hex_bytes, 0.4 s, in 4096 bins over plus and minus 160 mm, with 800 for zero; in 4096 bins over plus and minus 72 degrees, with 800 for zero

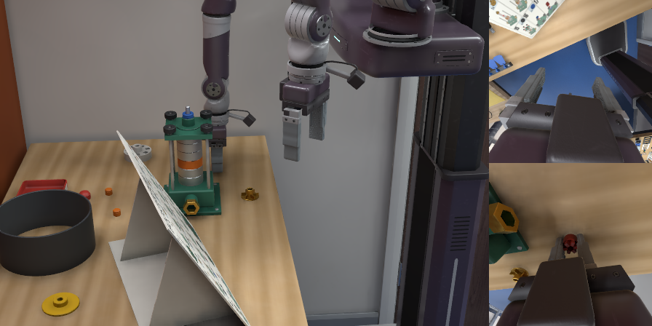R -79 839 1718, 0 100 0, -7 0 100, 27. L 105 541 1196, 0 100 0, 50 0 87, 94. Base. Camera 855, 0 44 90, 100 1 0

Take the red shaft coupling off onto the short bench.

7FE7FB801800800800908800800800800800800000800800800
